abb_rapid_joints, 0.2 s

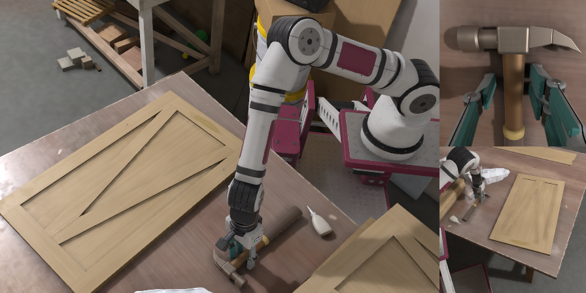R joints 77 58 38 101 -45 38 -154, 622 -384 21, 7 8 -99, -66 -74 -11, 43. Torso joints 418. Camera 1249 -463 1145, -66 -1 -75, -9 99 7
MoveAbsJ [76.8,58.4,37.9,100.7,-44.8,38.0,-154.0], vmax, fine, tool0;
g_MoveTo 42.6;
Set_torso [418.1];

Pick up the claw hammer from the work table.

MoveAbsJ [76.6,58.8,37.6,100.7,-45.0,37.6,-153.9], vmax, fine, tool0;
g_MoveTo 2.7;
